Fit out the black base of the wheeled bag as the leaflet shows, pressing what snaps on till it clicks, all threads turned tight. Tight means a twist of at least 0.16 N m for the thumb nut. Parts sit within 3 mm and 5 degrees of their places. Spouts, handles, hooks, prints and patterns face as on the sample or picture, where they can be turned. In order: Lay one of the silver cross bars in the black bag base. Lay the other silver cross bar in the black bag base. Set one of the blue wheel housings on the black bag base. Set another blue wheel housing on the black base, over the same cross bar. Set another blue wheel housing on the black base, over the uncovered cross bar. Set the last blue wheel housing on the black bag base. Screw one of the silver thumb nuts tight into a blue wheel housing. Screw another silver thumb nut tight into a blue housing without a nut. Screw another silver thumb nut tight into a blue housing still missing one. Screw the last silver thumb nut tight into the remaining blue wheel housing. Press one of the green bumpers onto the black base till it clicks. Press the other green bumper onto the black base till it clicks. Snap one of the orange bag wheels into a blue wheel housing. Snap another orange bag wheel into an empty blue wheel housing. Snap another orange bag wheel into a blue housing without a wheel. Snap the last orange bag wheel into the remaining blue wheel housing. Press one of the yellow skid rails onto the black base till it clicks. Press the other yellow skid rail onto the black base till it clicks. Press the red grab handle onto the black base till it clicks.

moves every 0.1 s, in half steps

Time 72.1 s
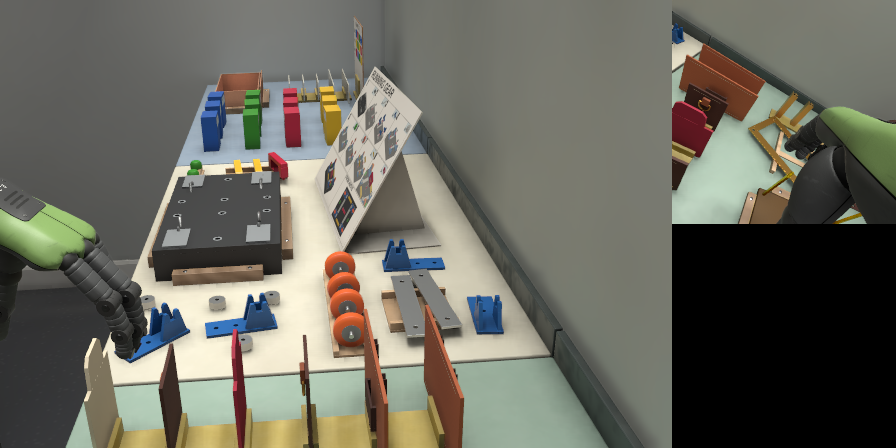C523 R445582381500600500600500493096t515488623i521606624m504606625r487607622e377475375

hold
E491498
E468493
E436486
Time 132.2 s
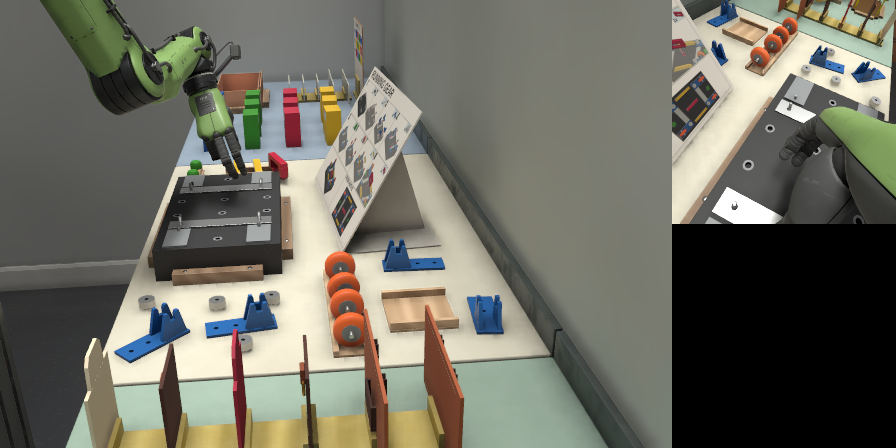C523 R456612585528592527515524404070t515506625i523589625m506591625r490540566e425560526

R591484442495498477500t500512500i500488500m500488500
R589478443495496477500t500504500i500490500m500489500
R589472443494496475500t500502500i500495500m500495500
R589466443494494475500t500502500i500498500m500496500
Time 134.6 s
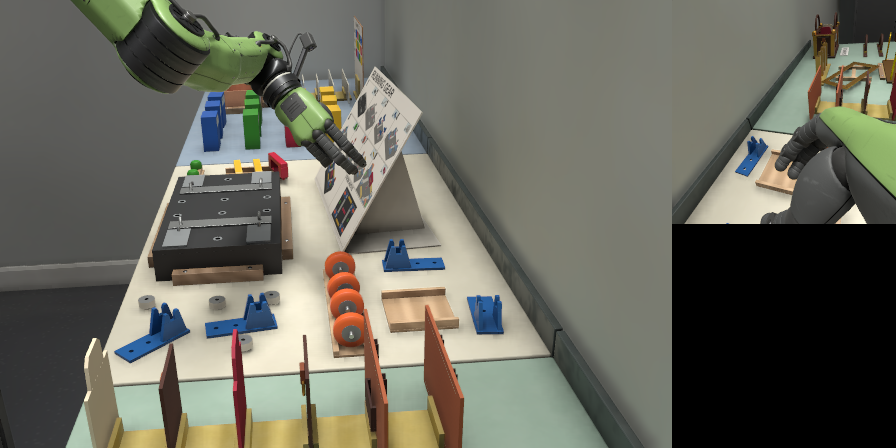C523 R508594527564576512513504401042t515518624i523575625m506576625r490540566e450541481

hold
R500500500
hold
hold
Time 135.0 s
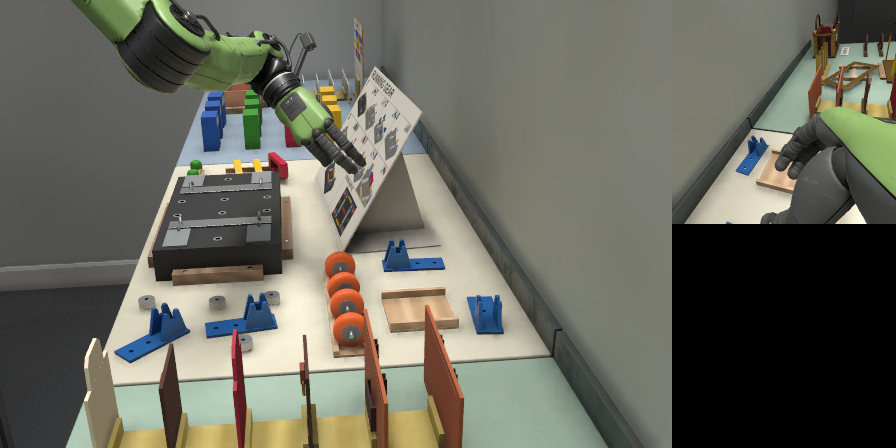C523 R508594527563576512513504401042t515518624i523575625m506576625r490540566e450541481

R500502500
R500514500e500514500
R500532500e500532500
R499544501e500544500
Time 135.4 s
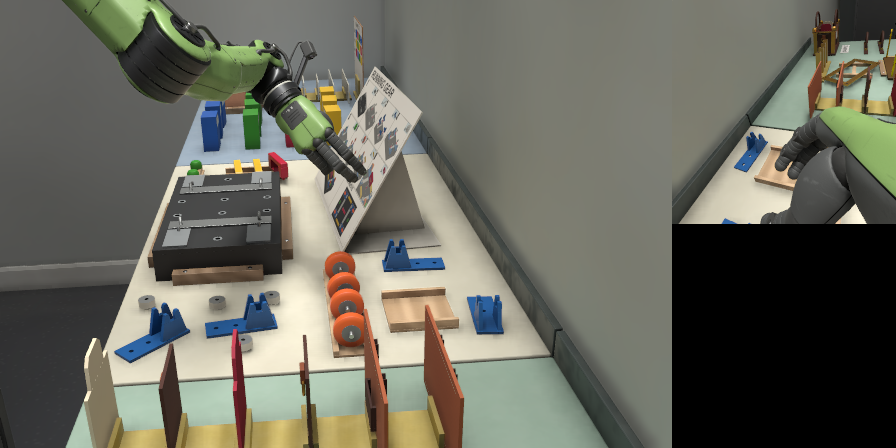C523 R508597527564576512513504401042t515518624i523575625m506576625r490540566e450545481

R499546501e500546500
R499542501e500544500
R499530501e500532500
hold
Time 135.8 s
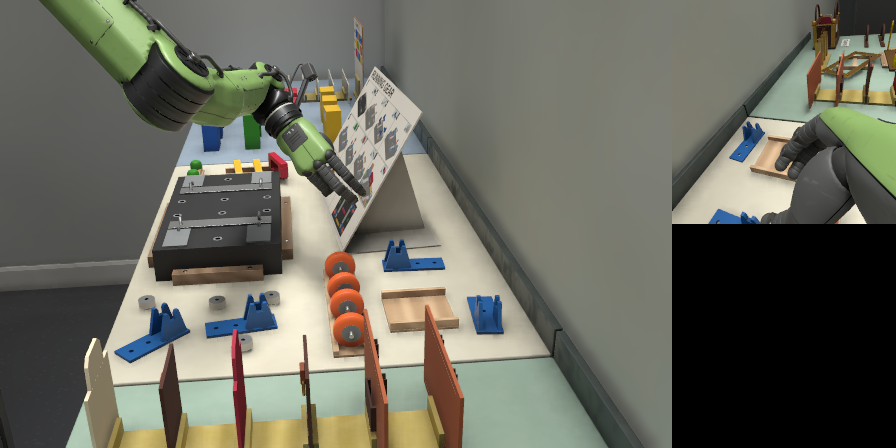C523 R508606527564576512513504401042t515518624i523575625m506576625r490540566e450554481

hold
hold
hold
R503502500
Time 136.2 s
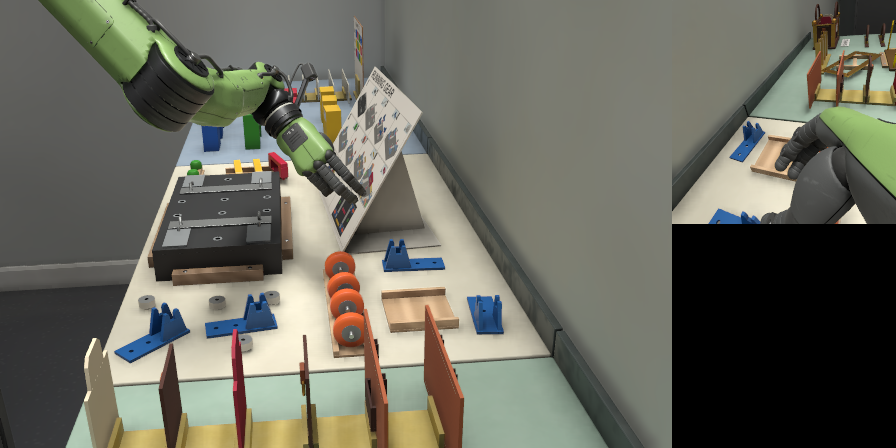C523 R508606527564576512513504401042t515518624i523575625m506576625r490540566e450554481

R513510502501500501500
R524520505
R546536508503500506500
R565552510504500507500
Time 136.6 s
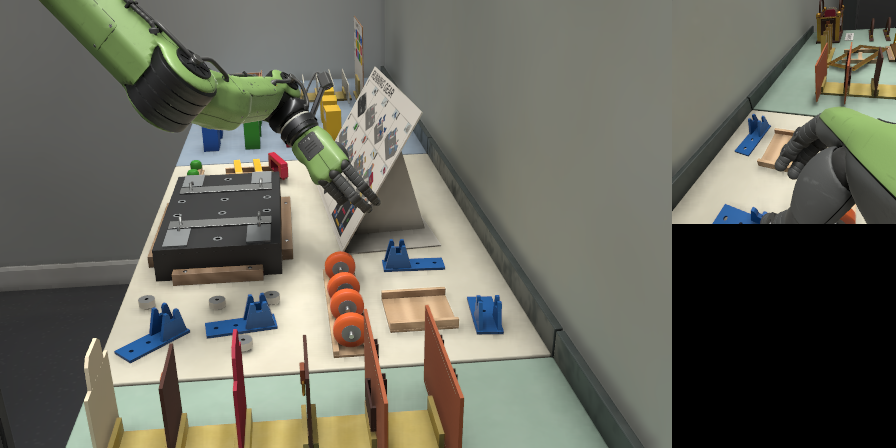C523 R516612528561578513513506401042t515518624i523575625m506576625r490540566e450555485

R568564510507500510500
R559568507508498509500
R535556502507498507500
R513540499506498506500
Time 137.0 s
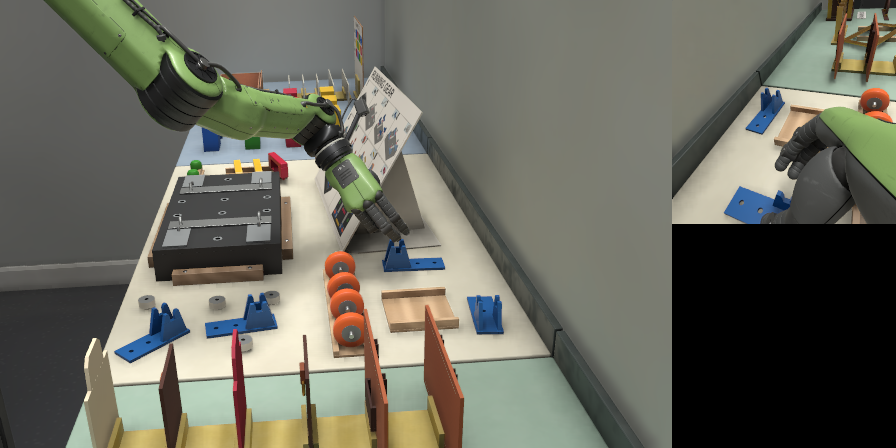C523 R526625530556581517513511402042t515518624i523575625m506576625r490540566e450558495

R500520500
hold
hold
hold
R501516499501500501500
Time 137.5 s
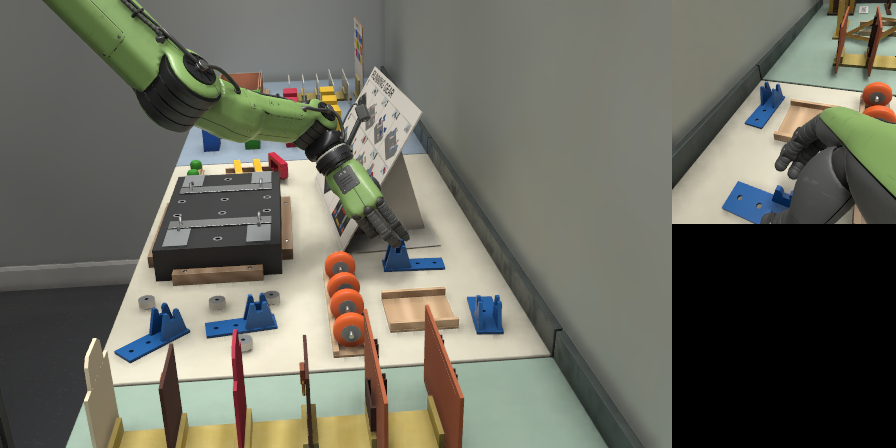C523 R526627530556581518514512402042t515518624i523575625m506576625r490540566e450558496

R503530497503500503500
R501538499504500504500
R500540500506500506500
R499536499
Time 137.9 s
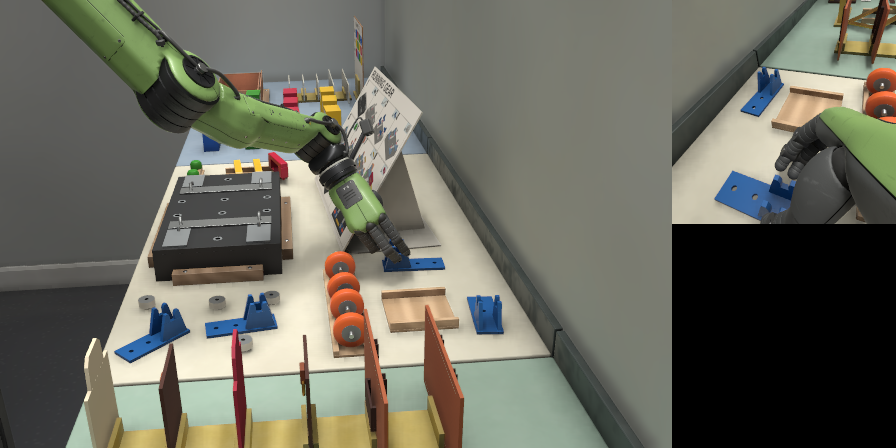C523 R526634529553582520513516402042t515518624i523575625m506576625r490540566e448560500

R500524500503500503500
R500512500
hold
hold
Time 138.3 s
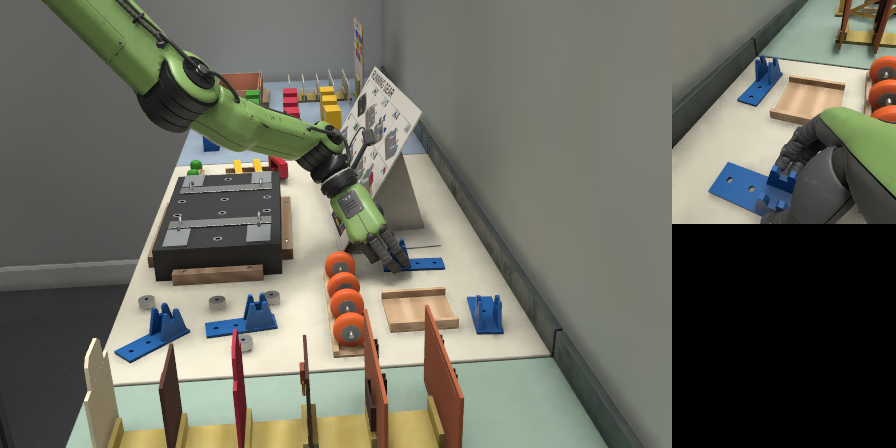C523 R526638529552583522513518402042t515518624i523575625m506576625r490540566e448560502

hold
Rt500505500i500496500m500495500
hold
Rt500505500i500496500m500495500
Rt500504500i500496500m500495500
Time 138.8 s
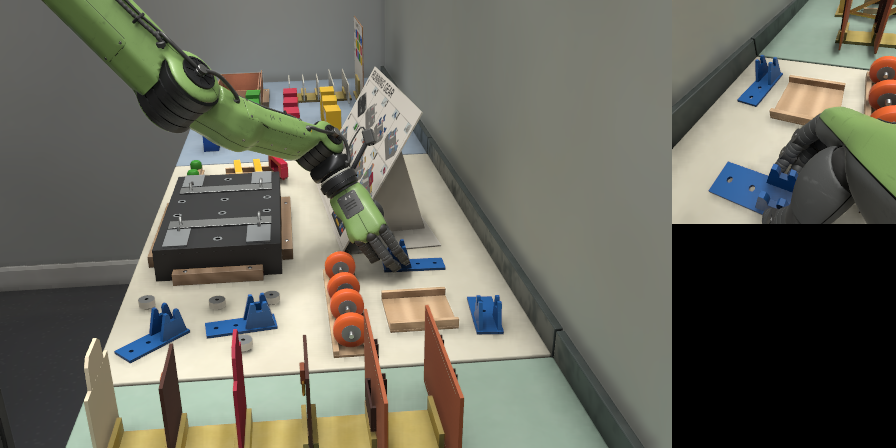C523 R526637529552583522513517402033t515523624i523571625m506571625r490540566e448560502

Rt500504500i500496500m500495500
Rt500499500i500495500m501500500
Rt500503499i500499500m500499499
Rt500509498i500499499m500497498r500500498
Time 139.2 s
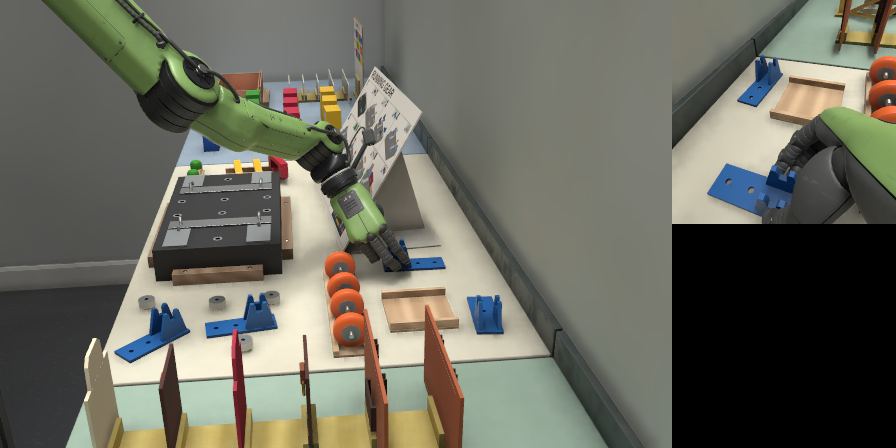C523 R526637529552583522513517402031t515523624i523569626m506569625r490540566e448560502

Rt501513497i500498499m500495498r500500497
Rt501511498i500496499m500495499r500500497
Rt501509498r500500497
Rr500500497
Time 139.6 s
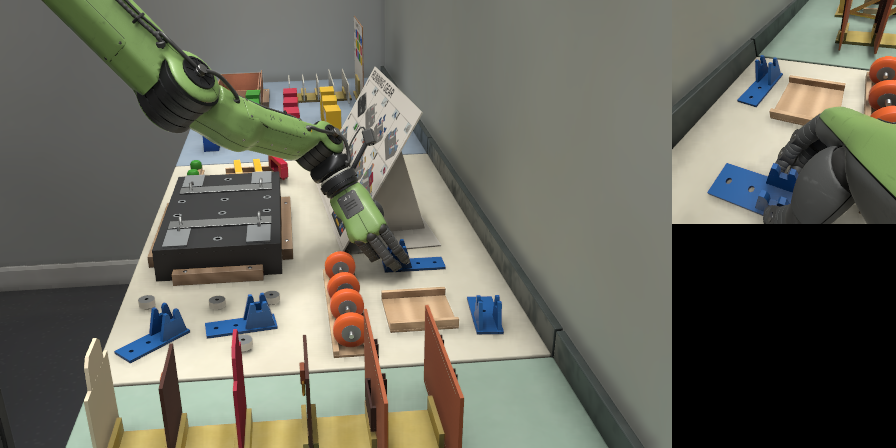C523 R526637529552583522513517402029t515525624i524569625m507570625r490540562e448560502

Rr500500497
Rr500500497
hold
R500492500r500501497
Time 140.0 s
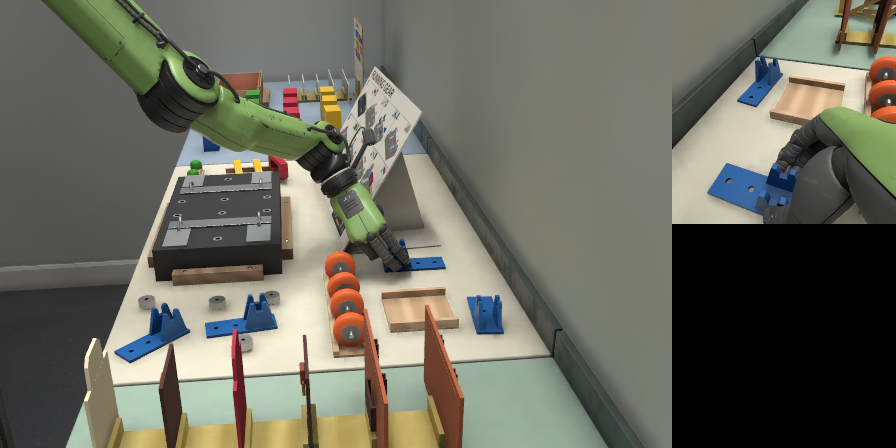C523 R526637529552583522513517402029t515525624i524569625m507569625r490540559e448560502

R500478500497500497500
R487460501493500496500
R463446502492500494500i499495499m500494498r500501499
R439438500490498496500
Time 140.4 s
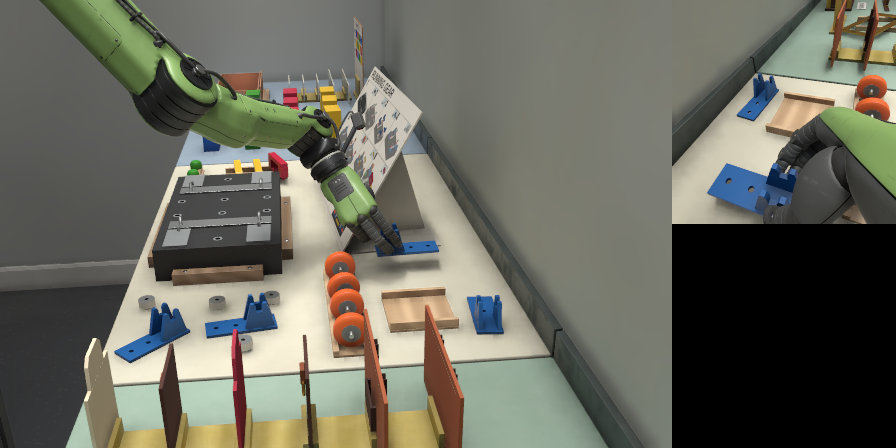C523 R521628529554582518514512402029t515525624i524569625m507569625r490542556e448560496

R421436495490498496500
R413438489489498497500
R410442487490498498500
R411444482492498500500
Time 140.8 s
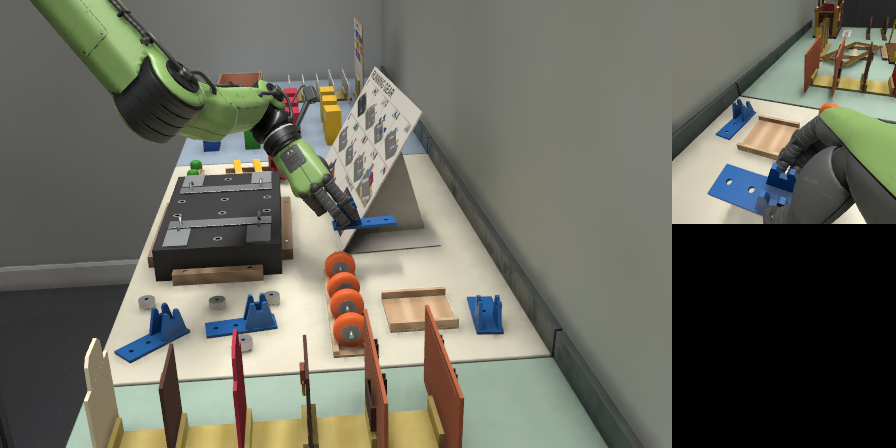C523 R503615527556582513516504401029t515525624i524569625m507569625r490542556e446558483

R416446478493498498500
R431454480493500498500
R452468485494500500500
R473482492
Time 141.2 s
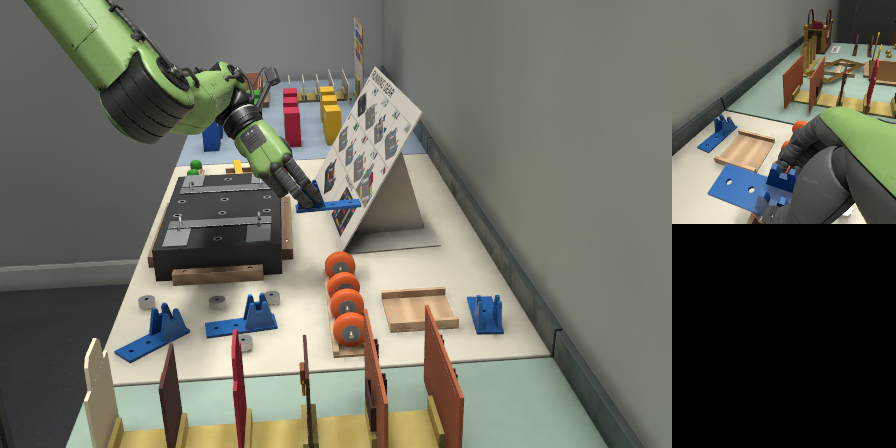C523 R490607523556582510517500401029t515525624i524569625m507569625r490542556e444556475

hold
hold
R500500500
hold
R494500503500496503500
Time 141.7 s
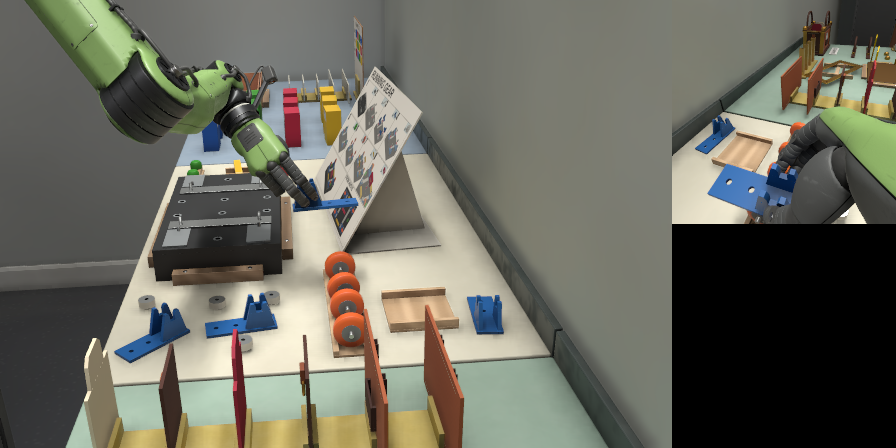C523 R489606523556582509516500401029t515525624i524569625m507569625r490542556e444556474

R488500511500488506500
R475498521501476510500
R461496532501464516500
R447494540500452520500
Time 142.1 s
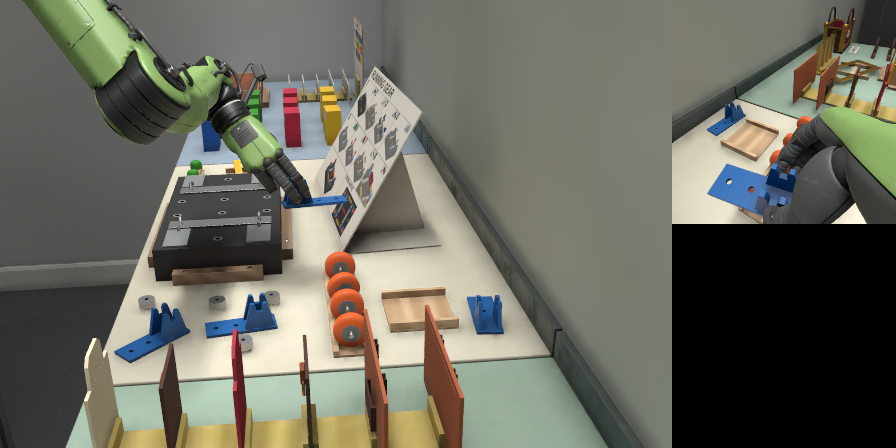C523 R484606527548586518532502405029t515525624i524569625m507569625r490542556e443555472

R435490545501444521500
R428486546501440521500
R425482543501440518500
R424476539501440516500
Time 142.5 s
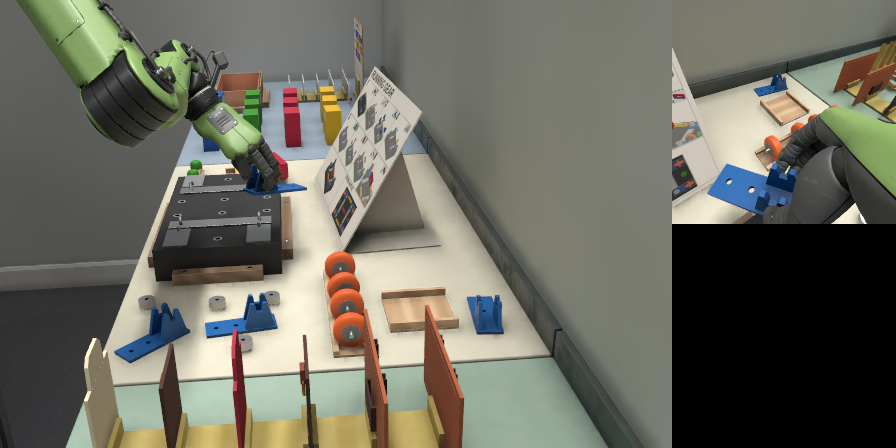C523 R469603537523591534568510427029t515525624i524569625m507569625r490542556e441554467

R424472534501444513500
R436476525501454510500
R456484517503468506500
R474490511503482503500
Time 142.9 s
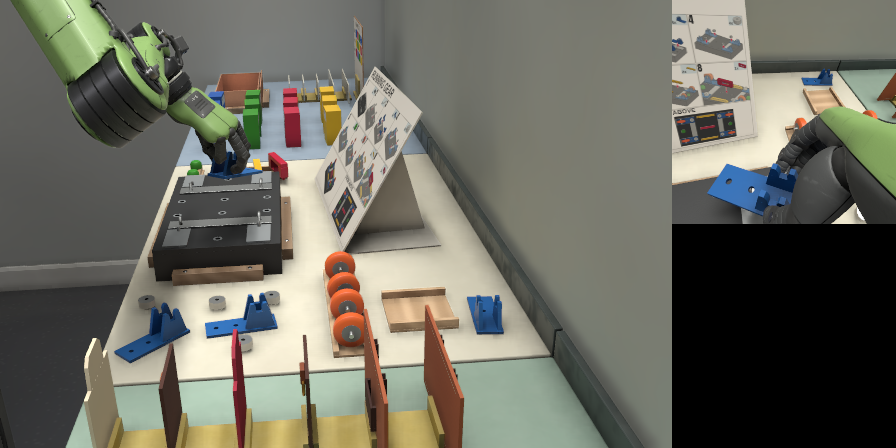C523 R455598543504592539588516454029t515525624i524569625m507569625r490542556e438553463

hold
hold
hold
R497500500500500500500 B500500496
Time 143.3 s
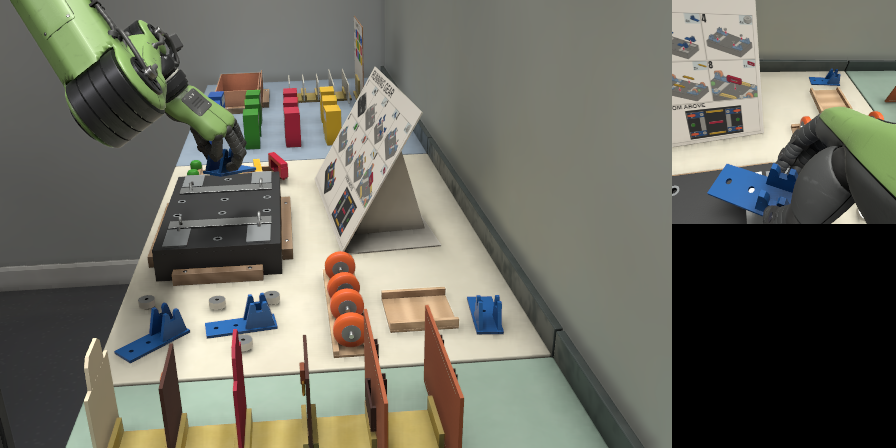C523 R453598544502592540589516457029t515525624i524569625m507569625r490542556e438553462

B500500483
B500500465
R500500497 B500500449
R501500496 B500500439
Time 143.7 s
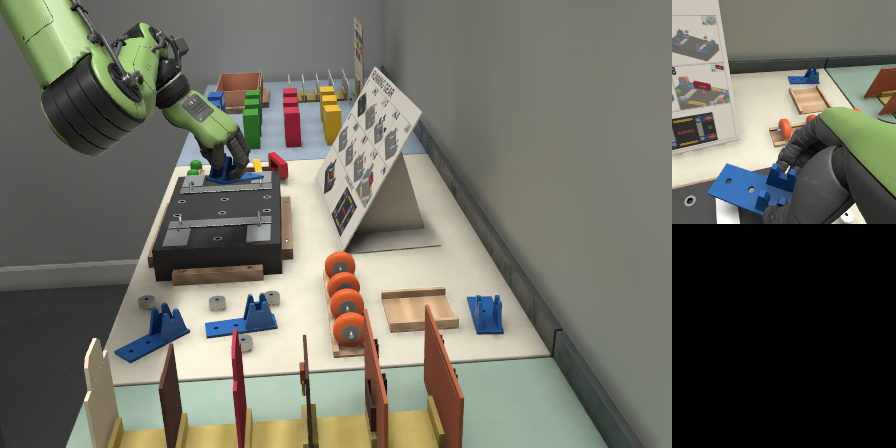C523 R457598531507592539583516447029t515525624i524569625m507569625r490542556e434553454

B500500434
B500500435
B500500442
B500500455
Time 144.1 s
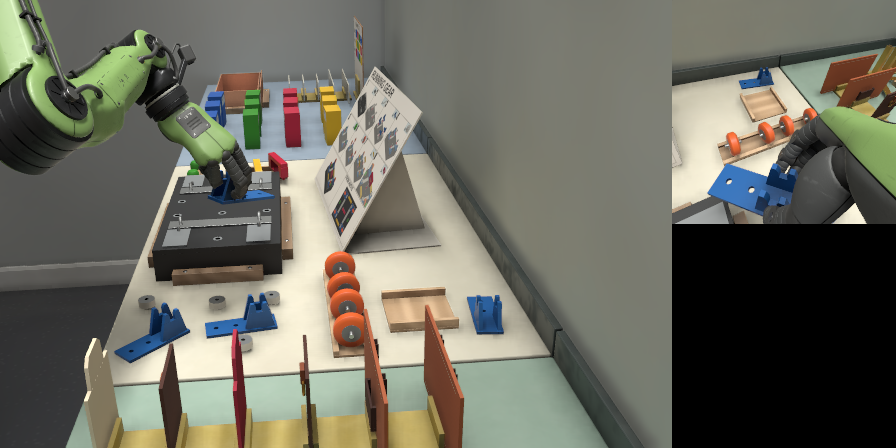C523 R461598513513592538574516434029t515525624i524569625m507569625r490542556e424552439

B500500471
hold
R500498504
hold
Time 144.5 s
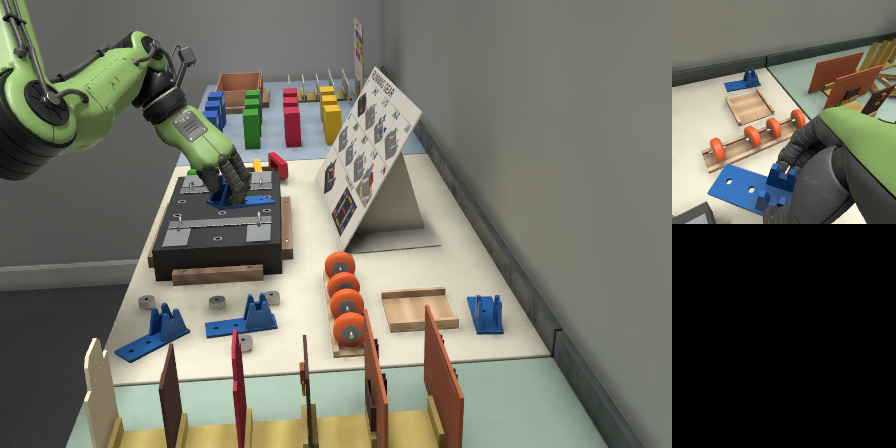C523 R461598507515592537570516430029t515525624i524569625m507569625r490542556e420553435

hold
hold
R497500501
R494506508501492503500
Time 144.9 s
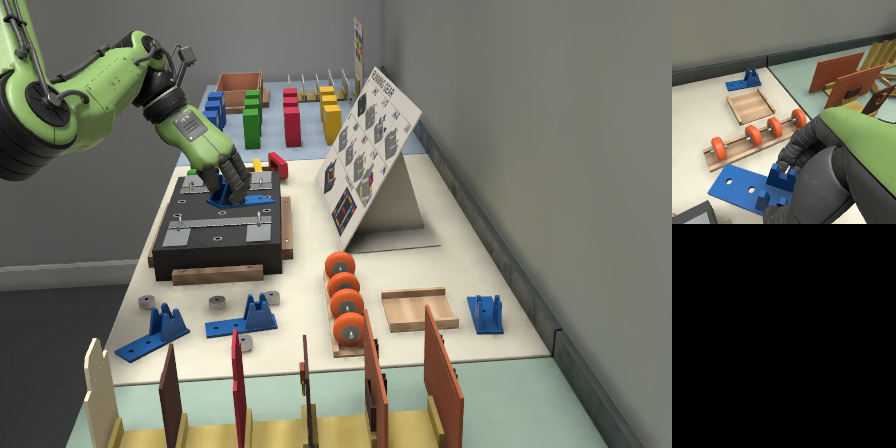C523 R461598508514592537570517431029t515525624i524569625m507569625r490542556e420553435

R485516517503482504500
R469530529505468507500
R455538542509454509500
R444540552512444506500
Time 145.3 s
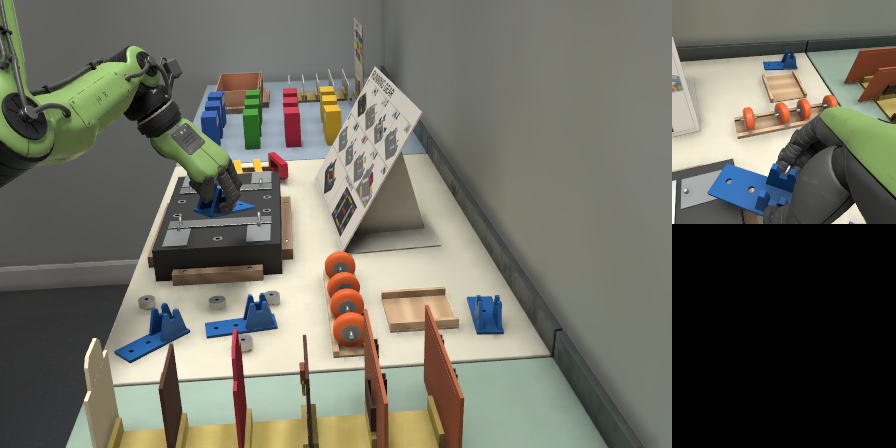C523 R453605515498590543585524453029t515525624i524569625m507569625r490542556e414555435

R437538555517440502500
R436532554518440496500
R435526552519442490500
R438524545519446485500
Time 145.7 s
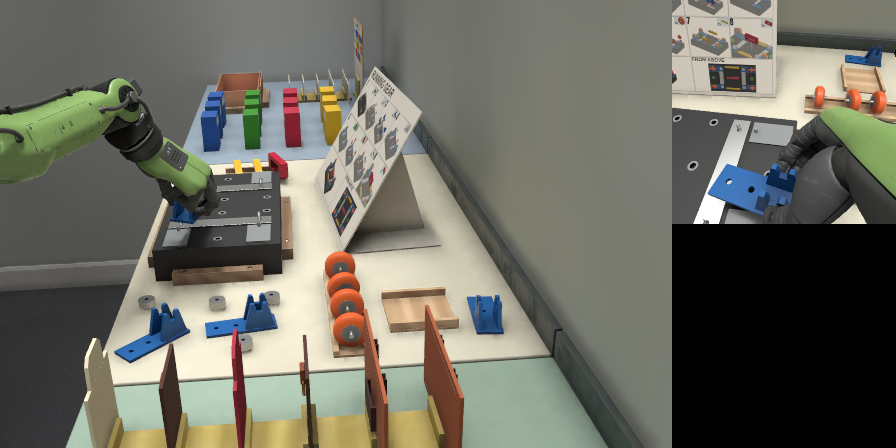C523 R441611525483586549597524491029t515525624i524569625m507569625r490542556e399558434

R446522535518456482500
R466524518512474486500
R486526506
R497518501
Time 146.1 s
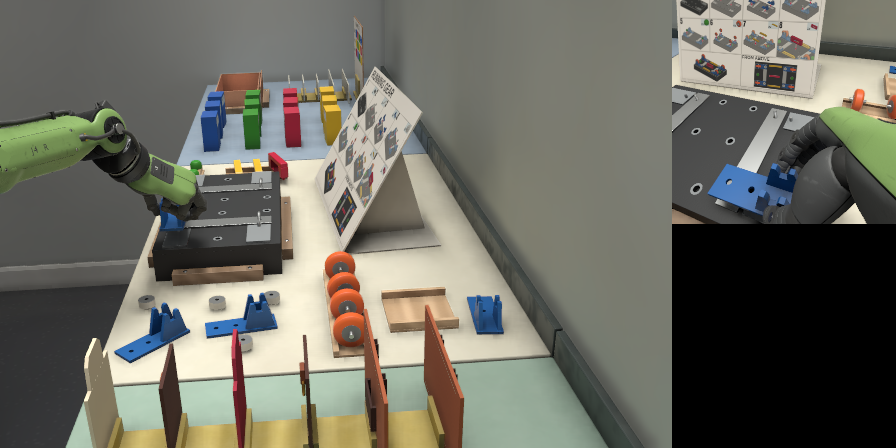C523 R433616530480583552598515514029t515525624i524569625m507569625r490542556e387559435

R500506500502500501500
hold
hold
R500502500
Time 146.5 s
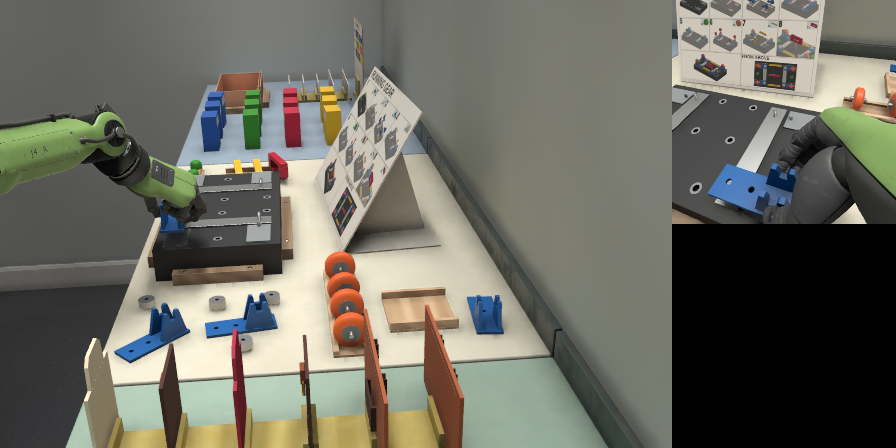C523 R433617530480583553598515514029t515525624i524569625m507569625r490542556e387559435

R502504501
R502506501
R502506501
R500508500
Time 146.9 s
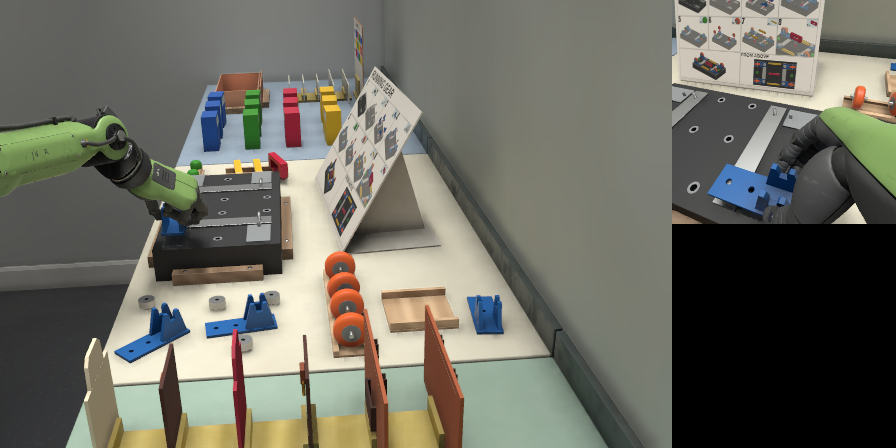C523 R434618530480583553598515514029t515525624i524569625m507569625r490542556e387560436

R500510500498500499500
R500512500
R500514500500500500500
R500514500
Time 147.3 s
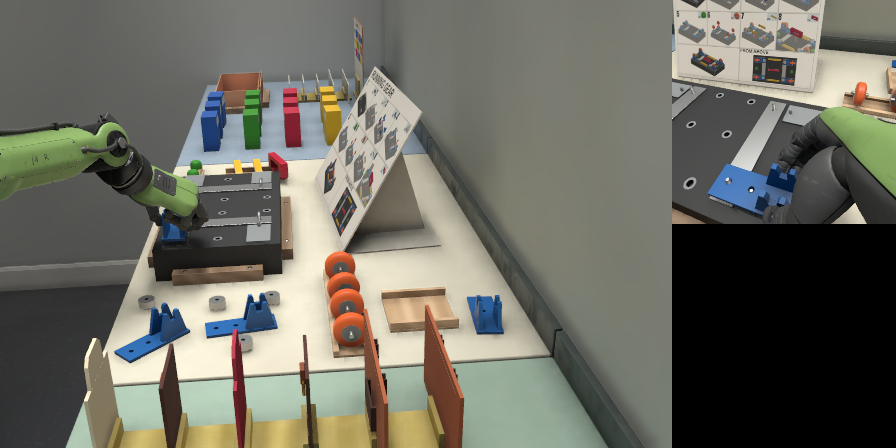C523 R434621530480583552598515514029t515525624i524569625m507569625r490542556e386561437

R500514500
hold
hold
hold
Rt501504499i500498499m500497499
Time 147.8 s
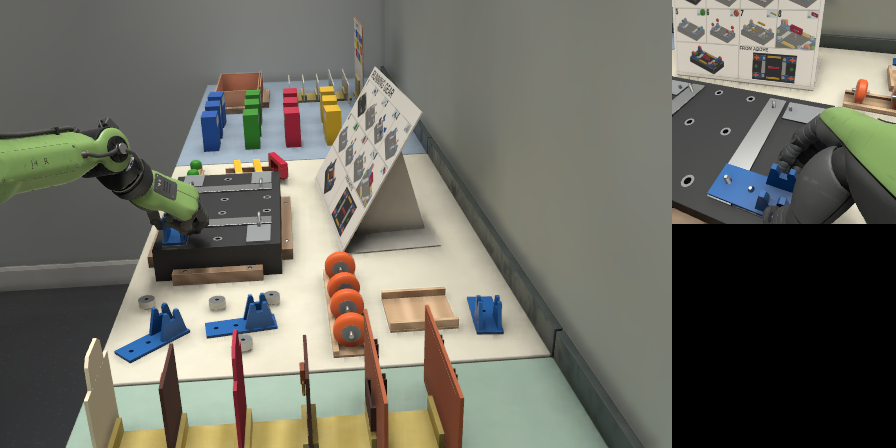C523 R434622530480583552598515514029t515525624i524569625m507569625r490542556e385561438

Rt499500500i500499500m500499500
Rt500499500i500502500m500502500
Rt500498500i500503500m500503500
Rt500497500i500504500m500504500
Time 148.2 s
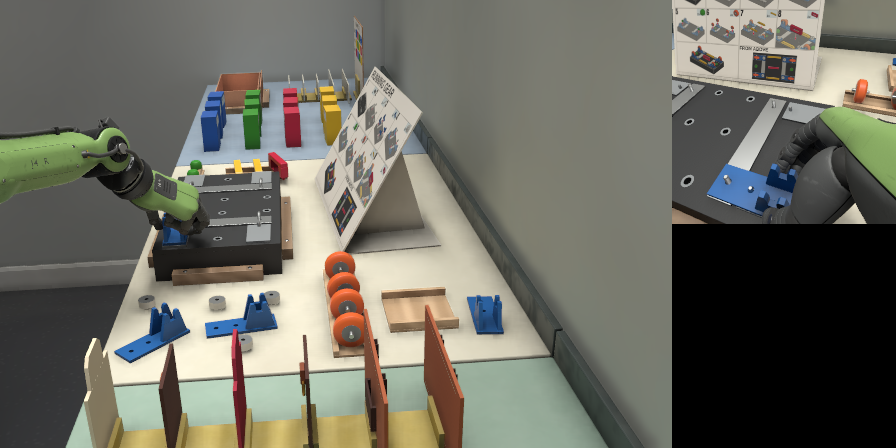C523 R434622530480583552598515514033t515523624i524571625m507571625r490542556e385561438

Rt500496500i500504500m500504500
Rm500503500r500499504
Ri500502500r500499505
Rt500499500r500499505
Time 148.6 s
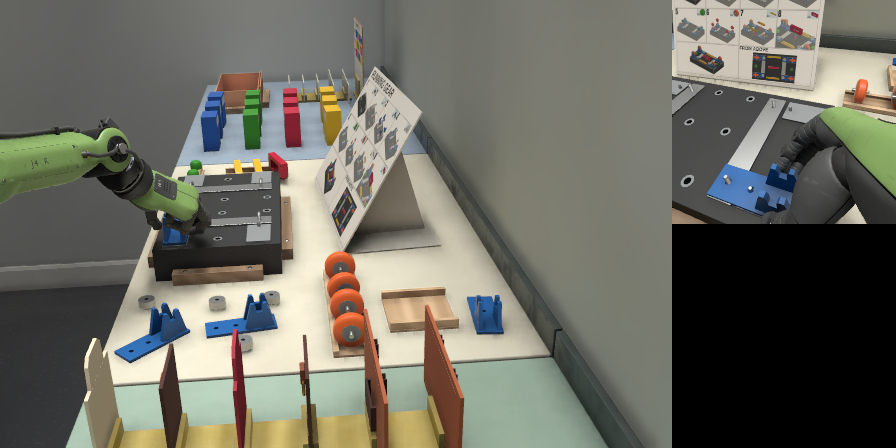C523 R434622530480583552598515514041t515519624i524575625m507575625r490541558e385561438

Rr500499506
hold
hold
R500486500r500500501
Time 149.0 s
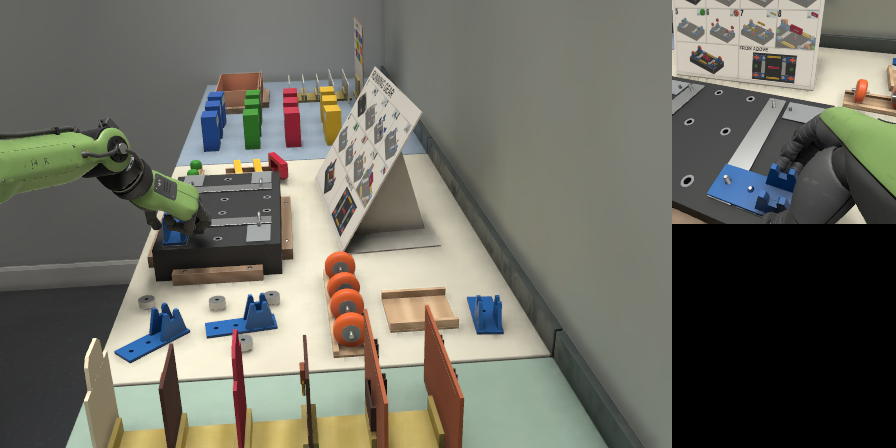C523 R434622530480583552598515514041t515519624i524575625m507575625r490540565e385561438

R504470497498498499500
R524464481493496496500
R548468460488496494500
R571478447484494492500
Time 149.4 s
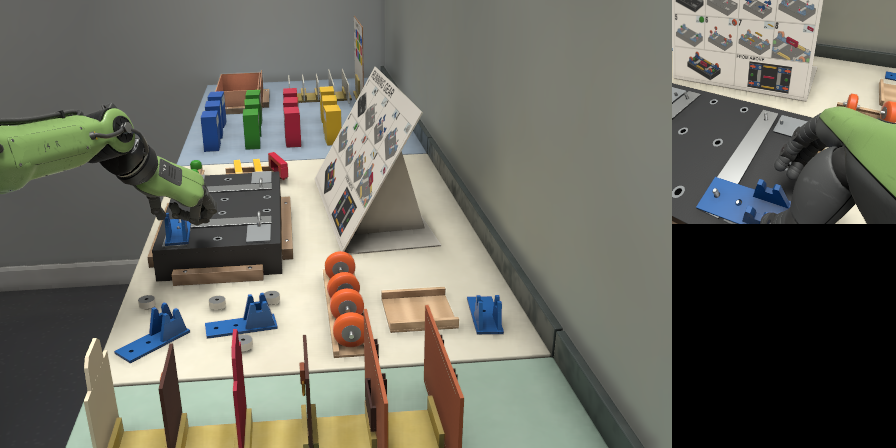C523 R437616527481585549598514515042t515518624i524575625m507575625r490540566e396556431

R585488445480494490500
R591490450481494488500
R593482460482494486500
R592474471483494485500
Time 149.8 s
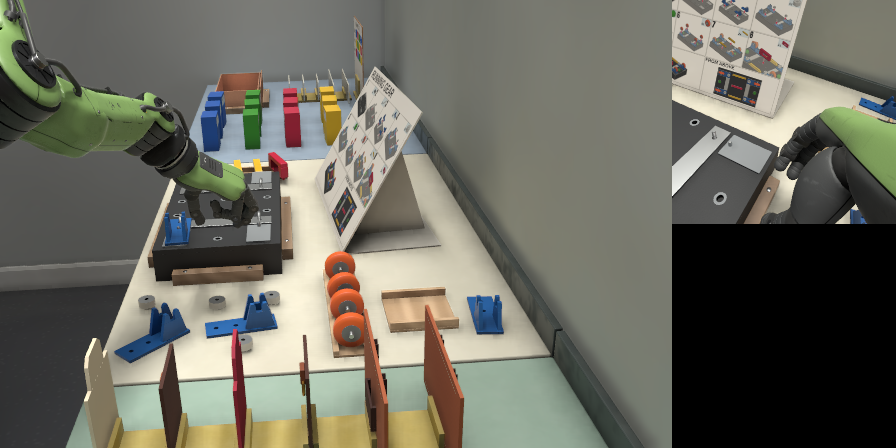C523 R458613514487593535598507519042t515518624i524575625m507575625r490540566e425539425

R586472477485494485500
R566476487489496490500
R543482495493498492500
R519490499
